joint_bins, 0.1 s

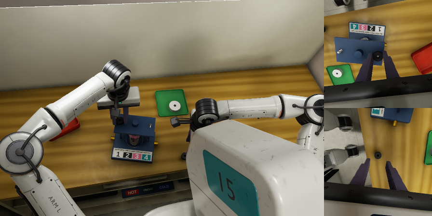R joints 113 28 -105 112 -72 80 6, 382 -83 110, 0 -1 -100, 96 -27 0, 45. L joints 120 31 -112 88 -64 86 50, 493 161 175, 0 0 -100, 2 100 0, 27. Torso joints 337. Camera 43 187 990, 50 -19 -85, -19 -98 11

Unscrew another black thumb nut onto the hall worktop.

128 128 128 128 128 128 128 91 131 127 124 128 131 126 169 1 128
